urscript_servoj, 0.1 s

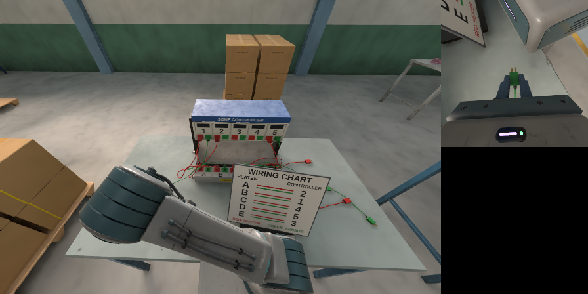R joints -84 46 -28 118 16 57 155, 224 258 59, -21 -55 -81, -93 36 0, 19. Torso joints 602. Base. Camera 5 151 767, 71 1 -70, 1 -100 0
servoj([-1.4653, 0.8088, -0.4873, 2.0676, 0.2769, 0.9905, 2.7136])
rq_move(211)
set_torso([0.602])
set_base([0.000, 0.000, 0.0000])

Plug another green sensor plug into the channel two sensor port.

servoj([-1.4511, 0.7761, -0.4943, 2.0763, 0.2433, 1.0002, 2.6664])
rq_move(255)
set_base([0.000, 0.000, -0.0005])
